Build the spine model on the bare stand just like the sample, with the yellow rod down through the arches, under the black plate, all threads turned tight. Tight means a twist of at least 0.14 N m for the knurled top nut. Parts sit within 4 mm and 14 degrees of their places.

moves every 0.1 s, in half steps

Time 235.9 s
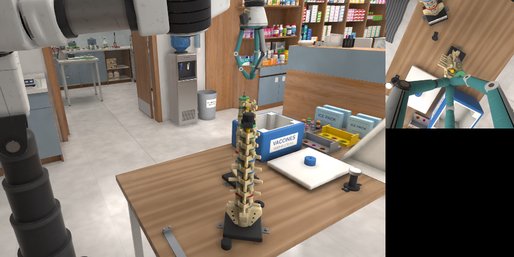C521 R548537462500600500451500587000t500494699i505503700m496503699e497488389

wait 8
R496498500
Re500498500
Re501494498
Re499486497
hold
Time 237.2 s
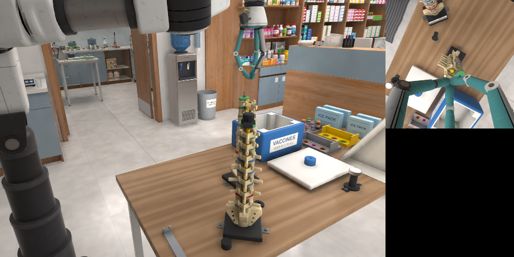C521 R548537463500600500451500587000t500494699i505503700m496503699e497487389

R496498500e501488498
hold
R497496501
hold
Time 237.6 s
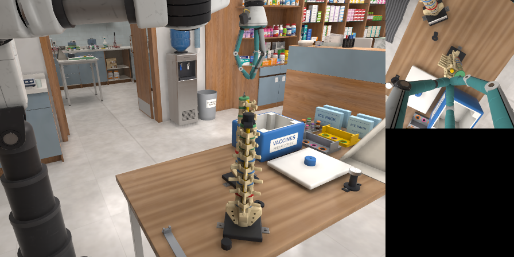C521 R548537462500600500451500587000t500494699i505503700m496503699e497485388

hold
hold
Rt500498501i499500500m501500500
Rt500476506i521512506m479512506
Rt500442507i545526507m458524509
